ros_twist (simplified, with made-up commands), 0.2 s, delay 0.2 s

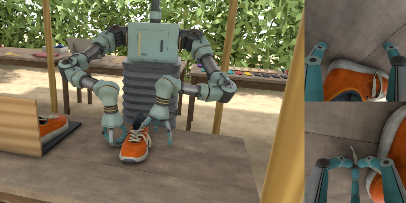R 496 -98 3, 0 10 -100, 42 90 9, 14, tips 0 -15 132, 13 8 133, -13 7 132. L 419 69 25, 10 -15 -98, 47 88 -8, 142, tips 0 82 146, 71 -41 146, -71 -41 146. Base. Camera 1448 171 535, -94 -11 -32, -13 99 5

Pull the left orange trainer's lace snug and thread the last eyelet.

right_twist: {linear: {x: -0.002, y: 0.001, z: -0.008}, angular: {x: 0.00, y: 0.00, z: 0.00}}
right_gripper: {position: 0.015}
right_thumb: {thumb_x: 0.000, thumb_y: 0.000, thumb_z: 0.000}
right_index: {index_x: 0.000, index_y: 0.000, index_z: 0.000}
right_middle: {middle_x: 0.000, middle_y: 0.000, middle_z: 0.000}
left_twist: {linear: {x: 0.000, y: 0.000, z: 0.000}, angular: {x: 0.00, y: 0.00, z: 0.00}}
left_gripper: {position: 0.142}
left_thumb: {thumb_x: 0.000, thumb_y: 0.000, thumb_z: 0.000}
left_index: {index_x: 0.000, index_y: 0.000, index_z: 0.000}
left_middle: {middle_x: 0.000, middle_y: 0.000, middle_z: 0.000}
cmd_vel: {linear: {x: 0.000, y: 0.000}, angular: {z: 0.00}}
